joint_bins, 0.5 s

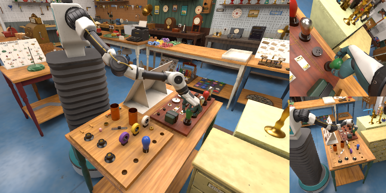R joints 23 44 49 22 -50 30, 434 -694 81, -3 0 -100, 64 -77 -2, 38, tips 15 17 124, 25 69 125, 6 72 124, -10 43 56, -22 42 51. Torso joints 445. Base. Camera -149 -1147 597, 45 73 -51, 86 -51 1

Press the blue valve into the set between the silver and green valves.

113 155 182 148 86 144 158 128 124 128 127 139 128 128 136 128 128 126 133 128 127 133 128 128 128 128
